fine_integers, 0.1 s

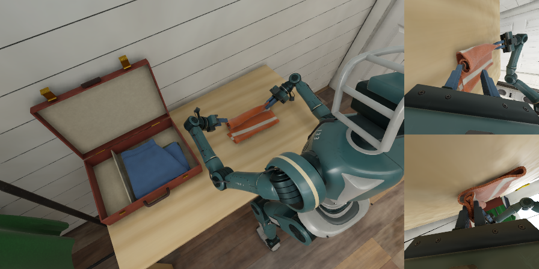R 522 -132 33, 1 85 -53, -96 15 22, 11. L 535 164 78, 0 -83 -56, -41 -51 76, 43. Base. Camera -37 514 1006, 51 -20 -84, -49 -87 -9
52167,-13156,3336,-14068,18536,10122,1099,53505,16354,7837,21274,-4601,2390,4338,0,0,0

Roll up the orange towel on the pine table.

52176,-13153,3274,-14090,18557,10091,806,53478,16155,7767,21514,-1013,470,4538,-7,25,0
